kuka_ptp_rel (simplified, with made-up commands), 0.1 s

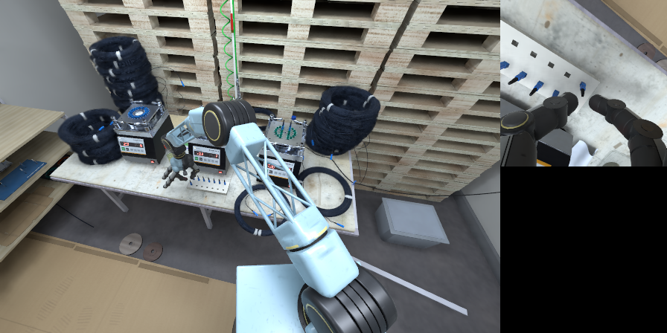R joints -29 66 17 69 -21 49 -56, 712 519 96, 0 0 -100, -29 96 0, 13, tips 0 -19 176, 30 122 159, 0 17 178, -30 124 157. Torso joints 586. Base. Head -2 50. Camera 18 201 989, 65 -2 -76, -4 -100 0

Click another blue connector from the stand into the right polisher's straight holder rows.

PTP_REL {A1 -0.08, A2 0.50, A3 -0.07, A4 -0.32, A5 -0.06, A6 -0.18, A7 0.01}
GRIP(12.6)
